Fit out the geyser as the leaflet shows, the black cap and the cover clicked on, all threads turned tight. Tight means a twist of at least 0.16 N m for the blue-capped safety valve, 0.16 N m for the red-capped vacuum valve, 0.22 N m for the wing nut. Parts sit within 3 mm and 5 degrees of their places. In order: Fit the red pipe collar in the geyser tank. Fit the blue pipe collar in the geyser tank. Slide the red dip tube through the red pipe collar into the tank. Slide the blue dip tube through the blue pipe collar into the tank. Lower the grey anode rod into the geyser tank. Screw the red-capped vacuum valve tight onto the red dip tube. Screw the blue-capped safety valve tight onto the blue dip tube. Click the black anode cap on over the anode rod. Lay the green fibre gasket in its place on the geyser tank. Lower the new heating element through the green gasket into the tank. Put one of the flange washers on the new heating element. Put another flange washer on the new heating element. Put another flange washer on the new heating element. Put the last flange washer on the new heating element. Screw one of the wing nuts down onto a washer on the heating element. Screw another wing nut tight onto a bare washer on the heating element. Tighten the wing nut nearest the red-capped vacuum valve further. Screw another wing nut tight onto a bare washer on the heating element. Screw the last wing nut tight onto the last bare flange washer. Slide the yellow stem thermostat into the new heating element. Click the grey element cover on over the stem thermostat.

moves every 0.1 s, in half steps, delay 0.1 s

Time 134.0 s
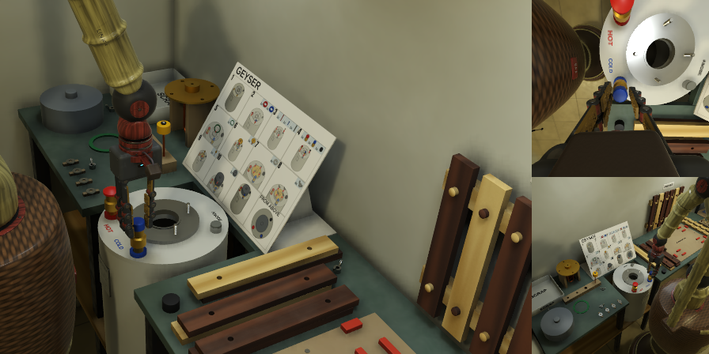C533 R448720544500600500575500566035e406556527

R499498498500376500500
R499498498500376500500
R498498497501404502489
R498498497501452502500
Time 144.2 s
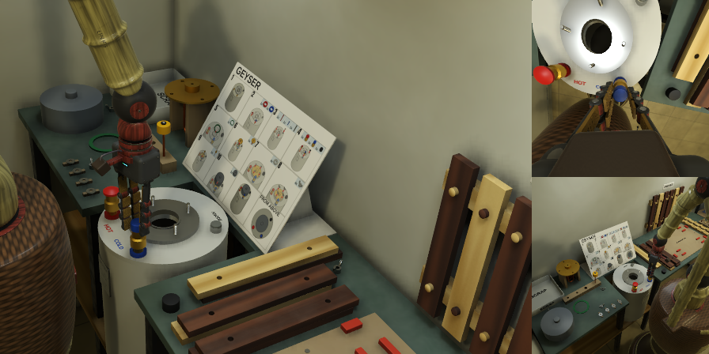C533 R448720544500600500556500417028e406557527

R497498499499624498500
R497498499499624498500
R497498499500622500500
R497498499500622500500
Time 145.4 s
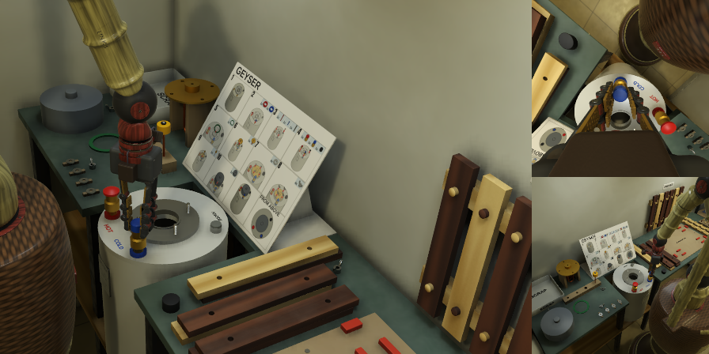C533 R448720544500600500408500540028e406557527

R500496500499596498500
R499496498499548498500
hold
hold
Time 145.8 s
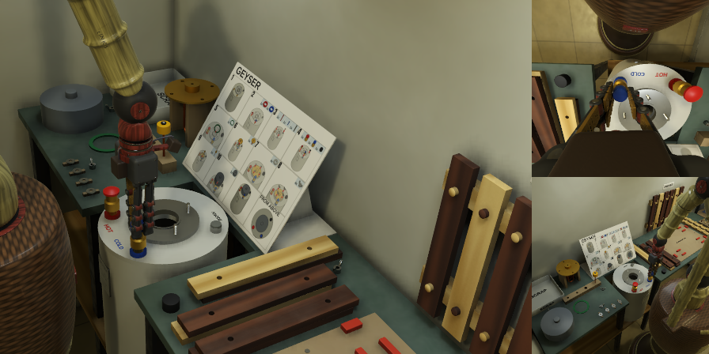C533 R448720544500600500443500582028e406557527

hold
R499496498499500498510
R499496498499500498507
hold
hold
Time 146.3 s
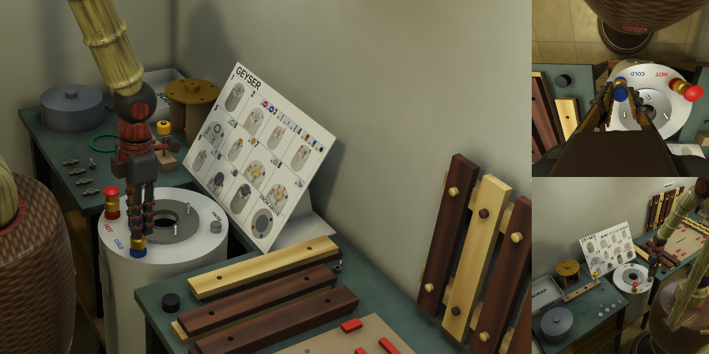C533 R448720544500600500443500582029e406557527

R499498498500500500500
R499498498
R499498498500474500500
R499498498500428500500
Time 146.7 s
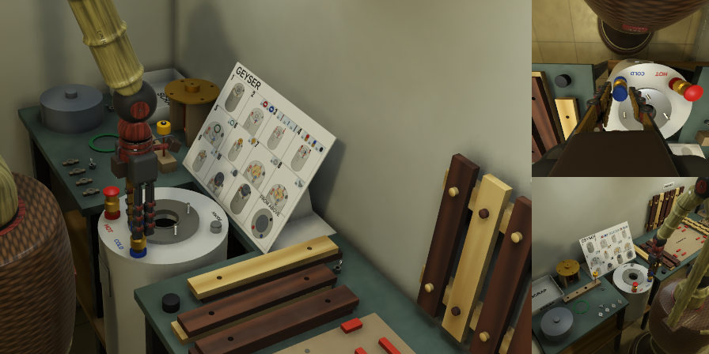C533 R448720544500600499438501578035e406557527

R499498498500396500500
R498496497501384502500
R498496497501382502500
R498498497500382500500
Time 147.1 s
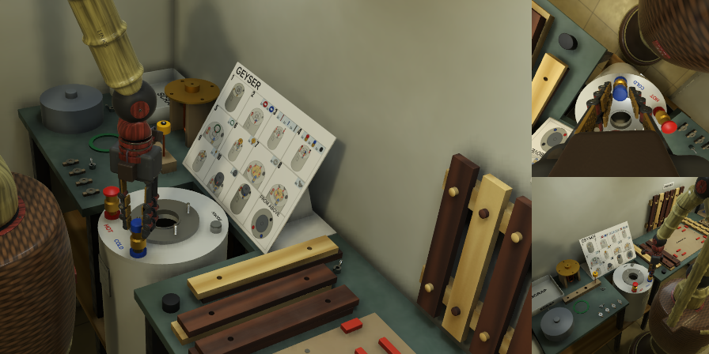C533 R448720544500600499402500521035e406557527

R499498498500382500500
R499498498501382502500
R499498498501382502500
R501498497500382500500
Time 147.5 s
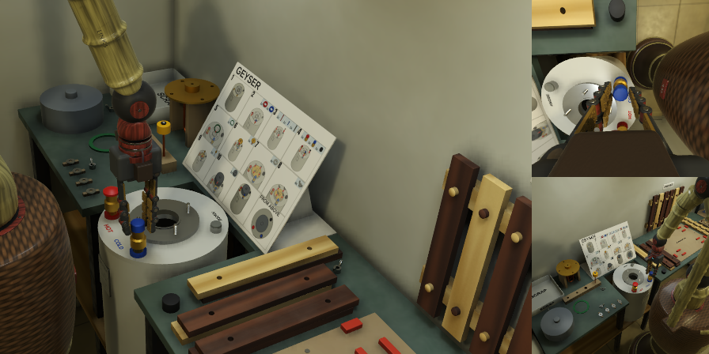C533 R448720544500600500420500439035e406557527

R499496498500382500500
R498496497501382502500
R498498497501382502500
R499498498500382500500
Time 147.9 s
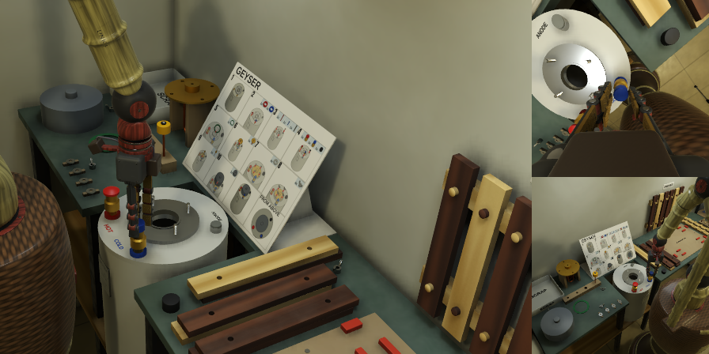C533 R448720544500600500505500400035e406557527

R499498498500408500486
R499498498500454500500
hold
hold
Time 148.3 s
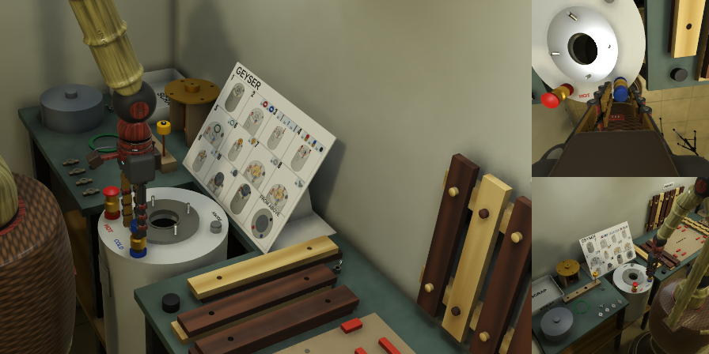C533 R448720544500600499545499411030e406557527

R499496498
hold
hold
hold
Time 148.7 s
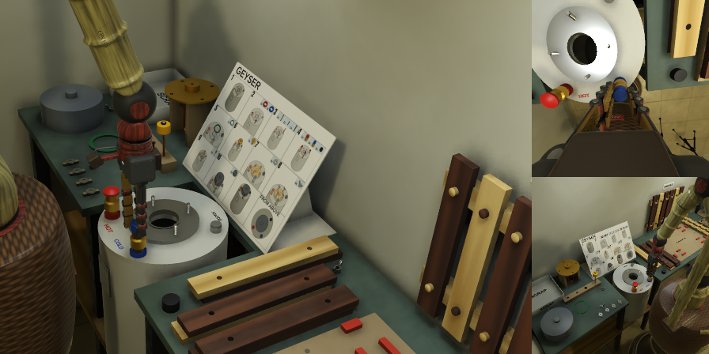C533 R448720544500600499545499411028e406557527

R497496499502500499490
hold
R497496499500524500500
R499496498500570500500
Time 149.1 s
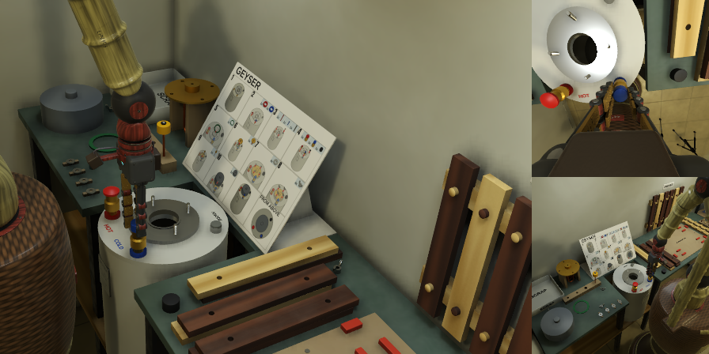C533 R448720544501600499539499408028e406557527

R499496498500606500500
R497496499500616500500
R497496499502616499500
R497496499502618499500
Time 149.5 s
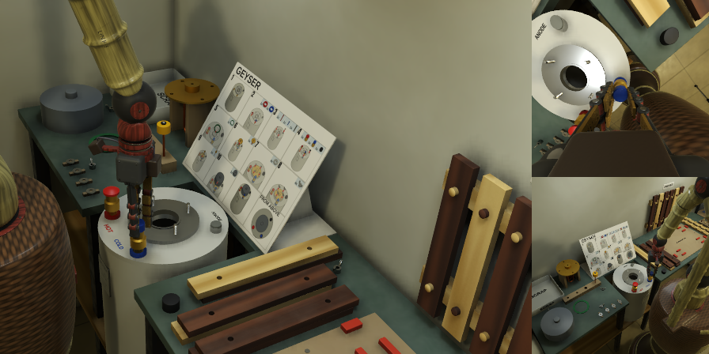C533 R448720544500600500462500407028e406557527

R497496499500618500500
R498496501500618500500
R497496499501618497500
R498496501499618498500
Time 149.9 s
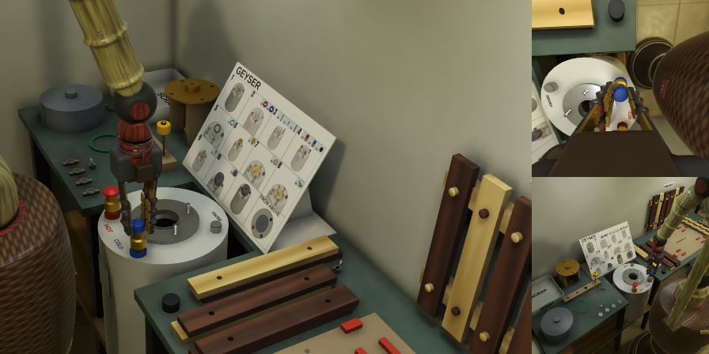C533 R448721544500600500409500458028e406557527

R500496500500592500500
R500496500502548499500
hold
hold
